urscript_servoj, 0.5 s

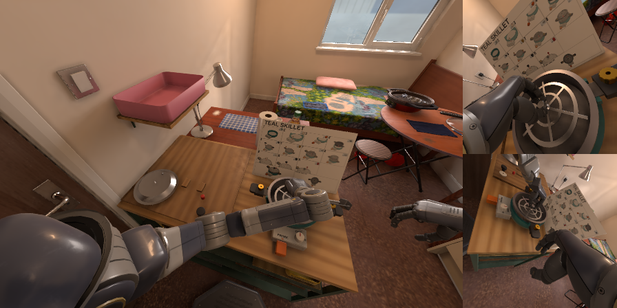R joints 80 64 -60 78 92 -96 -64, 432 -426 192, 0 0 -100, 53 85 1, 39, tips 15 20 124, 24 74 126, 6 74 125, -10 40 66, -21 38 60. L joints -28 43 -38 69 -17 -88 69, 516 -129 96, 13 2 -99, -98 -16 -13, 11, tips 15 -33 125, 24 -59 125, 6 -60 125, -10 -42 56, -22 -42 51. Torso joints 607. Base. Camera 112 21 673, 69 21 -69, 30 -96 0
servoj([1.3968, 1.1118, -1.0513, 1.3691, 1.5994, -1.6761, -1.1238]) # right
rq_move(151) # right
set_thumb([0.015, 0.020, 0.124]) # right
set_index([0.024, 0.074, 0.126]) # right
set_middle([0.006, 0.074, 0.125]) # right
set_ring([-0.010, 0.040, 0.066]) # right
set_little([-0.021, 0.038, 0.060]) # right
servoj([-0.4931, 0.7556, -0.6649, 1.1956, -0.2911, -1.5399, 1.2048]) # left
rq_move(225) # left
set_thumb([0.015, -0.033, 0.125]) # left
set_index([0.024, -0.059, 0.125]) # left
set_middle([0.006, -0.060, 0.125]) # left
set_ring([-0.010, -0.042, 0.056]) # left
set_little([-0.022, -0.042, 0.051]) # left
set_torso([0.607])
set_base([0.000, 0.000, 0.0000])

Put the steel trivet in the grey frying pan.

set_little([-0.021, 0.039, 0.059]) # right
servoj([-0.4813, 0.7494, -0.6980, 1.1739, -0.2822, -1.5140, 1.2345]) # left
rq_move(255) # left
set_thumb([0.015, -0.034, 0.125]) # left
set_index([0.024, -0.058, 0.125]) # left
set_middle([0.006, -0.059, 0.125]) # left
set_little([-0.021, -0.041, 0.052]) # left
